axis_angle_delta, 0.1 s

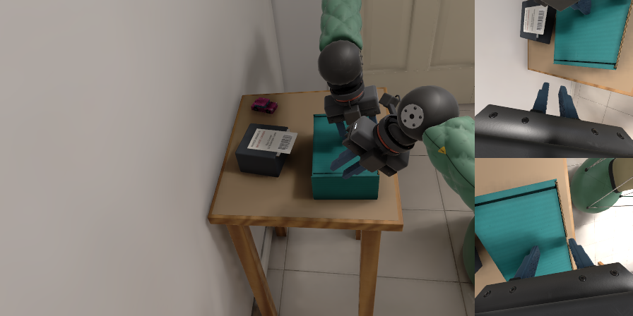R 679 -66 103, -19 5 -98, -93 30 20, 57. L 767 70 161, 56 -33 -76, -66 38 -65, 20. Camera 934 581 755, 4 -72 -69, -97 14 -20

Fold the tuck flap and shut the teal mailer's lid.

right position: 0.0 0.1 0.0; rotation: 0.12 0.98 -0.12 0.3; gripper: 5.7
left position: 0.0 0.0 -0.1; gripper: 3.2
